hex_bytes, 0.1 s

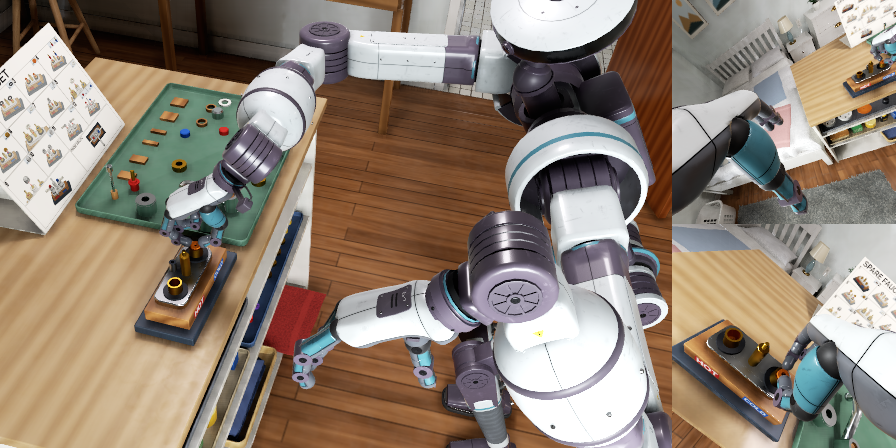R -218 998 984, 0 100 0, -100 0 4, 4, tips 25 40 133, 27 72 135, 9 56 79. L 83 698 488, -1 100 0, 100 1 -6, 119, tips 21 14 152, 30 -130 154, 6 -130 154. Camera 1927, 4 68 73, 100 -6 0

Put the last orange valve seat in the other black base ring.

8007FF800800800800FFF8007CD81A7F382781A800800800800801800800800800000800800800800800800800800800
